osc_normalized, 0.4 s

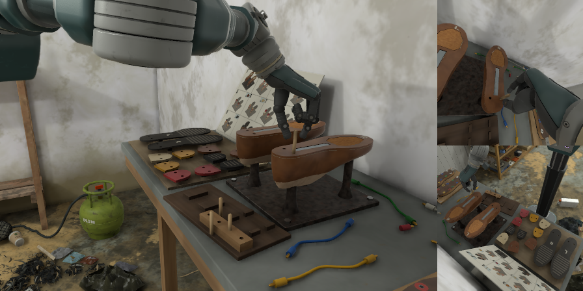R 526 -315 1016, 2 -1 -100, 91 -42 2, 7, tips 15 31 125, 16 62 126, 6 44 73, -10 40 65, -22 39 59. Base. Camera 51 -860 1226, 46 83 -32, 87 -49 0

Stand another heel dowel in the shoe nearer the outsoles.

[-0.125, 0.045, 0.107, 0.002, 0.002, -0.035, 0.85, 0.000, 0.000, 0.000, 0.000, 0.000, 0.000, 0.000, 0.000, 0.006, 0.000, 0.000, 0.000, 0.000, 0.000, 0.000, 0.000, 0.000, 0.000]
